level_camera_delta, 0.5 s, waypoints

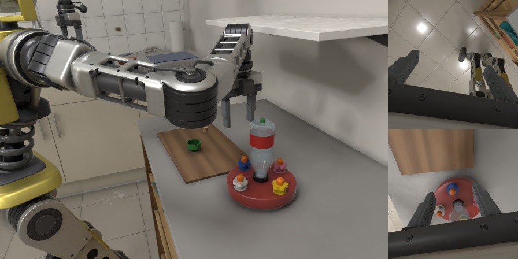R 99 291 719, 0 100 0, 90 0 44, 62. L -509 127 1255, 0 100 0, 73 0 -69, 110. Base. Camera 450, -3 40 92, 100 7 0

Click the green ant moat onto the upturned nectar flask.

R375597623500439500500 L500500500 B500500500
